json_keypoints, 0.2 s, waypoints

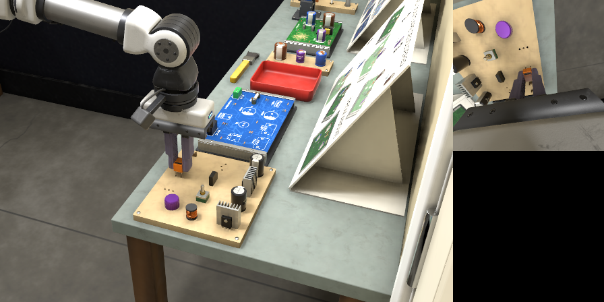R 657 43 38, 0 0 -100, -51 86 0, 15. Base. Camera 217 -598 612, 53 62 -58, 77 -64 1
{"arm": {"points": [656.4, 43.1, 158.3, 665.4, 28.4, 38.3, 647.8, 58.3, 38.3]}, "base": [0.0, 0.0, 0.000]}

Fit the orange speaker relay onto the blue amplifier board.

{"arm": {"points": [665.6, 44.2, 174.6, 672.5, 37.1, 54.6, 658.8, 51.8, 54.6]}, "base": [-0.1, 0.1, 0.000]}
